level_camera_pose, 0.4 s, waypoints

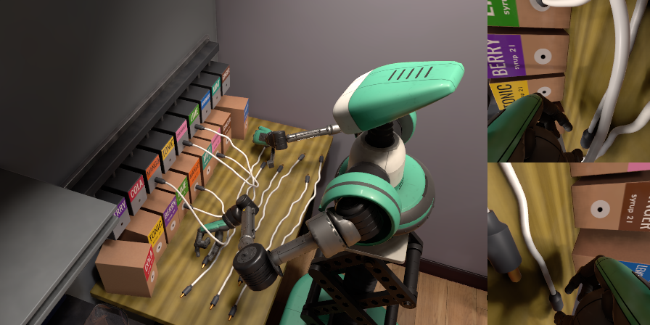R 100 1240 1477, 28 67 68, -93 1 38, 16, tips 15 25 124, 15 68 125, 6 43 74, -10 41 66, -21 39 60. L -128 1228 873, -25 66 -70, 94 -1 -34, 16, tips 15 -25 124, 15 -68 125, 6 -44 74, -10 -40 66, -21 -39 59. Base. Camera 1264, 0 68 73, 100 0 0
R525810619528567568407501538016t500500500i500500500m500500500r500500500l500500500 L468807468475566430594499466016t500500500i500500500m500500500r500500500l500500500 B500500500

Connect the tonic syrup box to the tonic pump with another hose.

R525813619527567569407500537016m500500499l501500499 L466812469473567431593500464016t501500500i500499501r500500501
